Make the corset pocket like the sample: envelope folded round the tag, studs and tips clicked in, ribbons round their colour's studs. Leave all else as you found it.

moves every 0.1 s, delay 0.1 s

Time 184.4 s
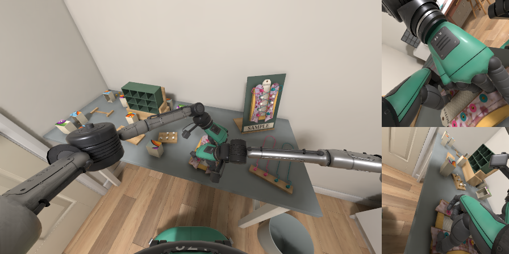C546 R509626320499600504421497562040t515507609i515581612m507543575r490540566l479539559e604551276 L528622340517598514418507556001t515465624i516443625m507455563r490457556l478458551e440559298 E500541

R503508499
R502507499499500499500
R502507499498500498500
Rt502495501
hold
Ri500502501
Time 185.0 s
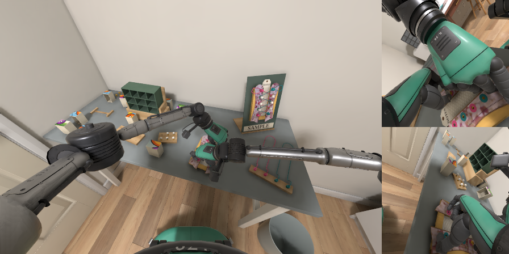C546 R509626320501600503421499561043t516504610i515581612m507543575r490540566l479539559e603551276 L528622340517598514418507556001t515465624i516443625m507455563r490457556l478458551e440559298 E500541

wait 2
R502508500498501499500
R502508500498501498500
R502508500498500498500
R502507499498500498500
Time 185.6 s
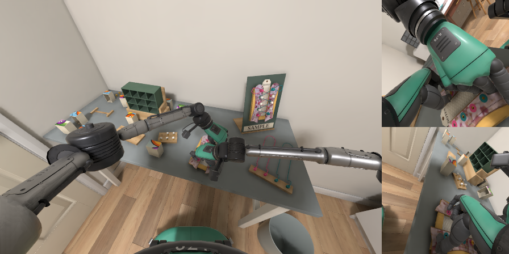C546 R509626320502600502421500562043t516503610i515581611m507543575r490540566l479539559e603550277 L528622340517598514418507556001t515465624i516443625m507455563r490457556l478458551e440559298 E500541

R502507499498501498500
hold
hold
Ri499503503
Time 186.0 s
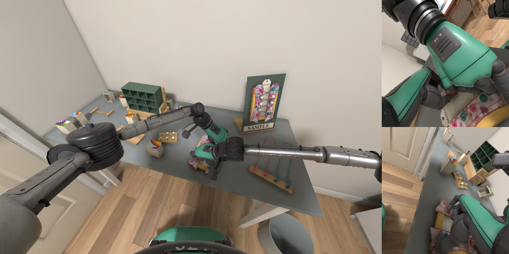C546 R509626320502600501422501562044t516503611i515581611m507543575r490540566l479539559e602550278 L528622340517598514418507556001t515465624i516443625m507455563r490457556l478458551e440559298 E500541

R503508499 L499501501
hold
Rt500500501i500504503 L499501501
hold
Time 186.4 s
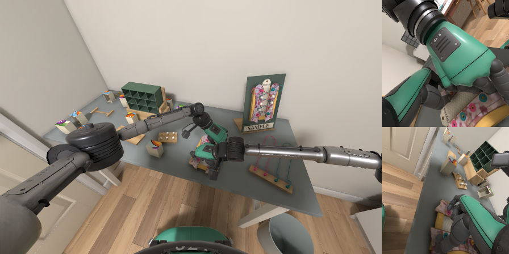C546 R509626321502600501421501562044t516502611i515581611m507543575r490540566l479539559e603550277 L527622340517598514418507556001t515465624i516443625m507455563r490457556l478458551e440559298 E500541

hold
R502508499498500498500i499504503
R502508499497500496500t499499500
R502508499497500495500
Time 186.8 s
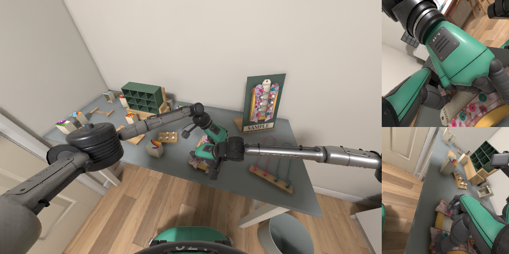C546 R509625320503600500421502562044t516502611i515581612m507543575r490540566l479539559e602550278 L527622340517598514418507556001t515465624i516443625m507455563r490457556l478458551e440559298 E500541

R502508499497500495500t499505500i499505503
Rt499509500
Rt500509500
R503509499
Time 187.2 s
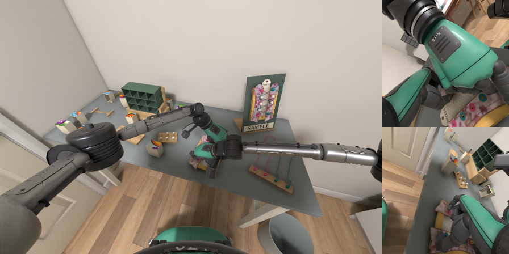C546 R509625320505600499421505562037t515510611i515581612m507543575r490540566l479539559e601550279 L527622340517598514418507556001t515465624i516443625m507455563r490457556l478458551e440559298 E500541

Rt500502500
Ri500506503
L500502501
L500503501
L500503500
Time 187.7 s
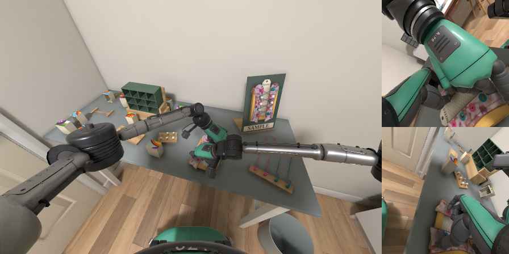C546 R509625321505600499421504562035t515512611i515581612m507543575r490540566l479539559e601550279 L527623340517598514418507556001t515465624i516443625m507455563r490457556l478458551e440559298 E500541

R502508499i499506503
L500502501
hold
hold
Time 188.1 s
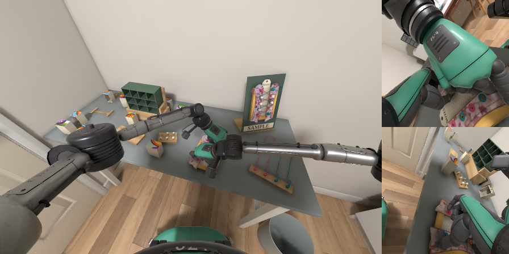C546 R509625321505600499421505562035t515512611i515581612m507543575r490540566l479539559e601550279 L527623340517598514418507556001t515465624i516443625m507455563r490457556l478458551e440559298 E500541

R502508499499500498500
R503509499500500500500
R503509498500500501500
R503509498501500501500
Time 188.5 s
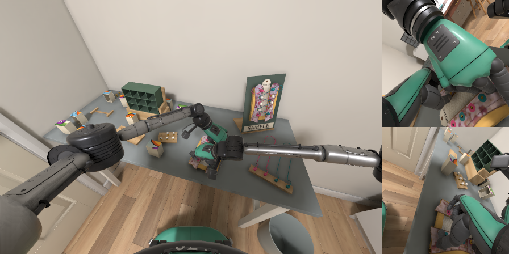C546 R509625320503600501421502562035t515512611i515582612m507543575r490540566l479539559e602550278 L527623340517598514418507556001t515465624i516443625m507455563r490457556l478458551e440559298 E500541

R503509499501500501500i499506503
hold
hold
hold
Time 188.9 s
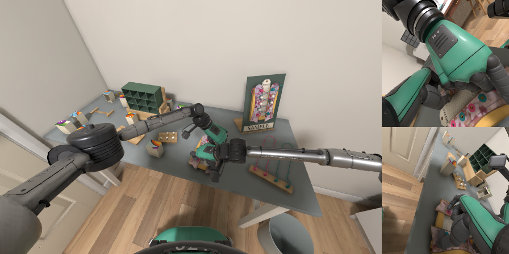C546 R509626320500600503421498561035t515513611i515582612m507543575r490540566l479539559e604551276 L527623340517598514418507556001t515465624i516443625m507455563r490457556l478458551e440559298 E500541

Ri500505503 Lt502495499i501506498
Ri500504503 Lt500501500i500501500
Li500499500
Ri500504502 Lt500501500i500498500
Lt500502500i500498500
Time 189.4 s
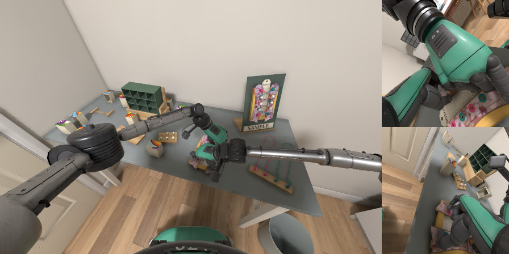C546 R509625320500600503421498561035t515513611i515582613m507543575r490540566l479539559e603551276 L527623340517598514418507556004t515466624i516441625m507455563r490457556l478458551e440560298 E500541

Li500498500
hold
R502508499 Lt500501500i499498500m500501505r500502504l501502503
Lt500501500i499498500m500501504l500501503
Rt500499501i500503502 L500501501m500501507r500502507l500501504
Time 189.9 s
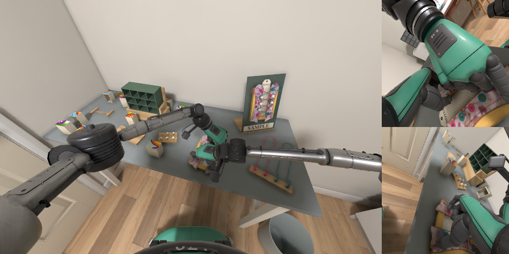C546 R509625320500600503421498561035t515513611i515582612m507543575r490540566l479539559e604551276 L527623340517598514418507556007t515468624i516438626m507456566r490459559l478459553e440560298 E500541

L500498501r500500504l500501502
L500494500m500499504r500500502l500500502
L500490501497501502500m500500502r500500502l501502503
L502489502492501507500m499500502
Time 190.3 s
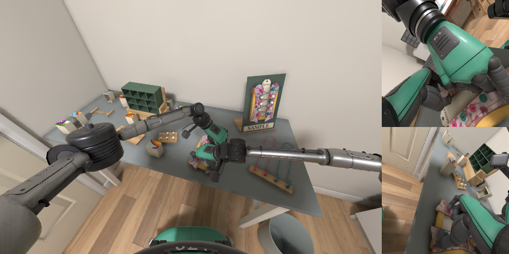C546 R509625320501600503421499561035t515513611i515582612m507543575r490540566l479539559e604551276 L527621340516598512418507557007t515469624i515437626m507456571r490459563l478460557e441558298 E500541

Ri500502501 L503491501491501508500m499500502r500500502l501501503
Lm500500502r500500502
Lm500500502
Rt501498501 L499500501
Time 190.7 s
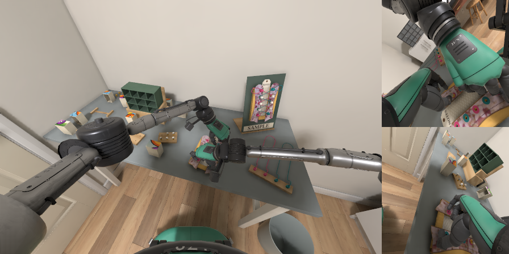C546 R509626320501600503421499561035t515513611i515583612m507543575r490540566l479539559e603551276 L528619340509599504418505557007t515469624i515437626m506456574r490459566l479461559e447556299 E500541

hold
Ri500501502
Lt500498500i500503500
Lt500496500i500505500
L500501500i500505500
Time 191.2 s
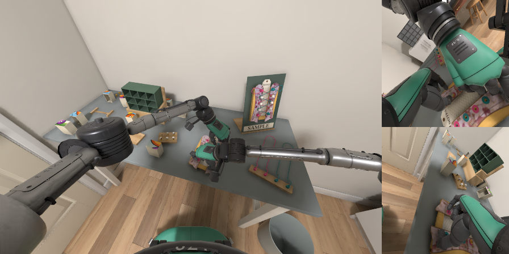C546 R509625320501600503421499561035t515512611i515582612m507543575r490540566l479539559e603551276 L528619340509599504418505557006t515468624i516439626m506456574r490459566l479461559e447556299 E500541

L500502500t500497500i501506500
R502508499 Lt500497500i501506500
L500503501t500497501i501506500
L501504501t500497500
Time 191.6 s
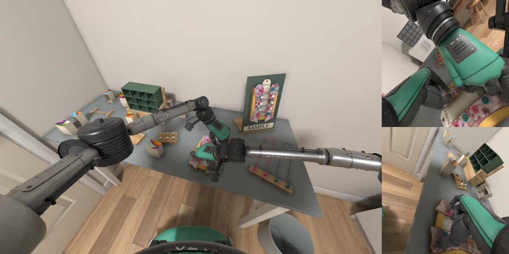C546 R509625320501600503421499561035t515512611i515582612m507543575r490540566l479539559e603551276 L528619340509599505418505557000t515464624i516446626m506456574r490459566l479461559e447556299 E500541

L500506501t500495500i500503499e503499500
L500507501t500495500e503499500
Ri500501502 L500508500t500497500
Ri500501501 L500511500t501493497i502509497m500500499r500500499l500500499
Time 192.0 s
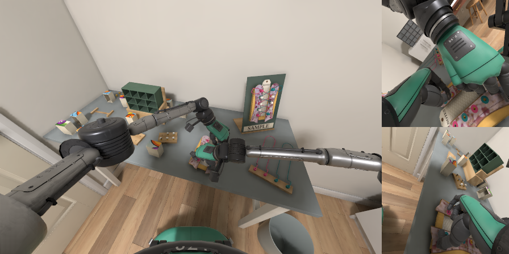C546 R509626321501600503421499561035t515512611i515582612m507543575r490540566l479539559e603551277 L528621340510599505418505557000t515461625i516447626m506456574r490459566l479461559e448556299 E500541

Lt501489495i502514495m500500497r500500497l500500498
Lt502491496i502512496l501500497
Lt502489497i502512496m500500497r500500497
Lt502488496i502513495m500500497r500500497l501499497
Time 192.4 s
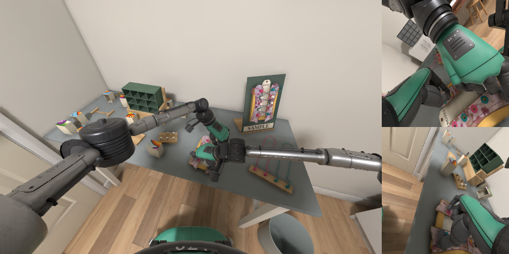C546 R509626321501600503421499561035t515512611i515582612m507543575r490540566l479539559e603551277 L528621340510599505418505557000t514461624i517449625m506456571r490459563l479461557e448556299 E500541

Ri501500502 Lt502487496l500500498
L500506501t501492497i501506497m500501500r500500499l501500500
L500502501t501502499i500495500m500500503r500500502l500500502
L500498501t501508500i499488500m500500505l500500502
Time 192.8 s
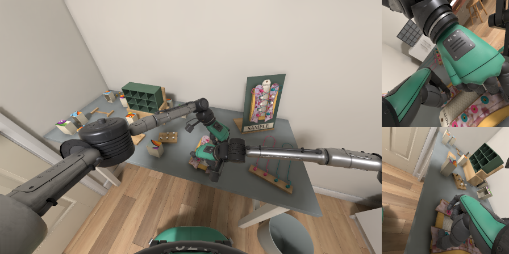C546 R509626321501600503421499562035t515512611i515582612m507543575r490540566l479539559e603551277 L528621340510599505418505557000t514461624i517449625m506457570r490460561l479461555e448556299 E500541

L500490501t500509501i498488500r500500502
Ri500500501 L498471502500498499500t500508501r500500502l500500502
L495455504501497499500t500503500i499497500r500500502
L488452506501496499500r500500502l500500502e473479507
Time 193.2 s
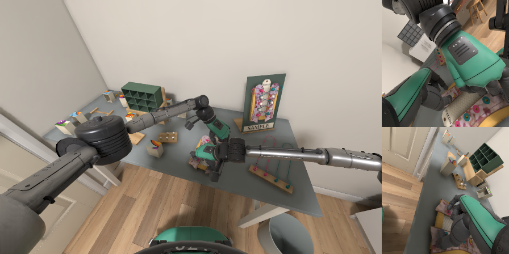C546 R509626320501600503421499561035t515512611i515582612m507543575r490540566l479539559e603551276 L527612340510599505417506555008t515470624i515437625m506456574r490460564l479461558e442552300 E500541

Rt500499501 L480458509502495498500e470480506
L466471514502494498500r500500501
L454483518502494498500
L447495520502494498500
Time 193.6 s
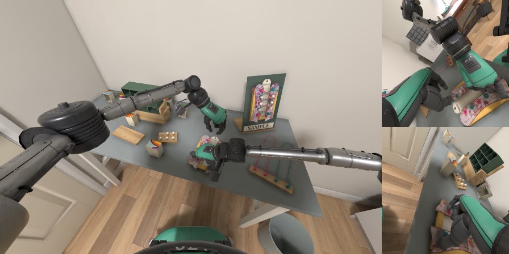C546 R509625320501600503421499561035t515512611i515582612m507543575r490540566l479539559e603551276 L516597345512599509413506549008t515470624i515437625m506456574r490460566l478461559e427546301 E500541

L446503519502495498500e464501490
L447510519501495499500e469502489
L448514519501495499500e474504489
R502509499 L449519518501496499500e478507489
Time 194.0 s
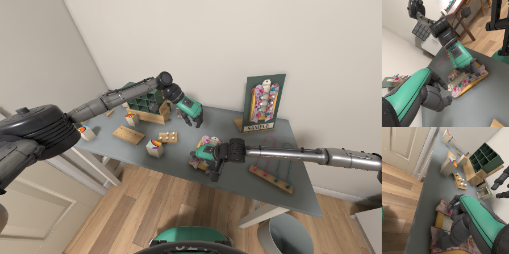C546 R509626320501600503421499561035t515512611i515582612m507543575r490540566l479539559e603551277 L494598353513598513409507542008t515470624i515437625m506456574r490460566l478461559e413548296 E500541

L450522517501497499500e483507490
R502508499 L451525516501497500500
L455525516501498500500
Ri500500502 L467524512501498500500
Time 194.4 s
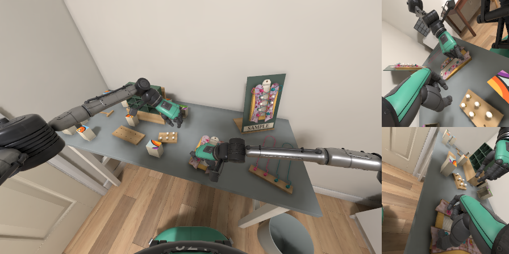C546 R509626320501600503421499562035t515512611i515581612m507543575r490540566l479539559e603551277 L472608360514598516408507538008t515470624i515437625m506456574r490460566l478461559e407551293 E500541

L481520507
L491512504
hold
Rt500500501
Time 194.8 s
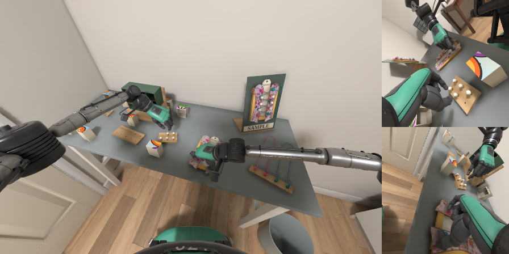C546 R509626320501600503421499561035t515512611i515581612m507543575r490540566l479539559e603551277 L464614363514598517407507537008t515470624i515437625m506456574r490460566l478461559e408553292 E500541

hold
L501502501
L501511501
L501521500
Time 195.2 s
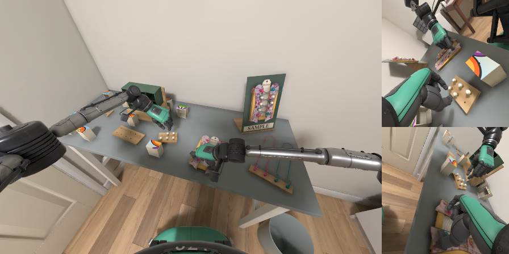C546 R509626320501600503421499561035t515512611i515581612m507543575r490540566l479539559e603551277 L464615363514598517407507537008t515470624i515437625m506456574r490460566l478461559e409554292 E500541

L500521500
L500515501
Ri500501501 L500508501
hold
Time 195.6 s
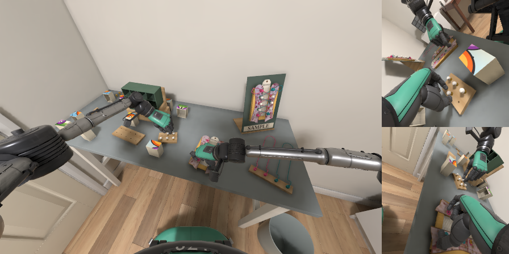C546 R509626320501600503421499561035t515512611i515581612m507543575r490540566l479539559e603551277 L465623363514598517407507537008t515470624i515437625m506456574r490460566l478461559e411557292 E500541

Rt500501501
hold
Lt500498500i500502500
Lt500496500i501504500
L499500501
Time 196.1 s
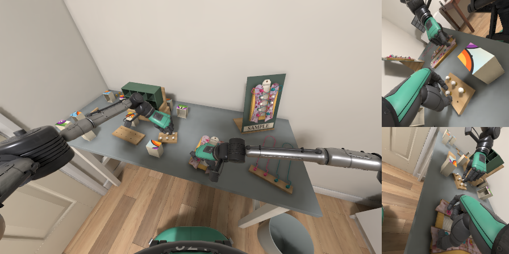C546 R509626320501600503421499562035t515512611i515582612m507543575r490540566l479539559e603551277 L465623363514598517407507537005t515468624i516439625m506456574r490460566l478461559e411557292 E500541

Lt500496500i501504500
Lt500497500i500504500
Lt500501500i499500500
Lt500497499i500504499m500500499
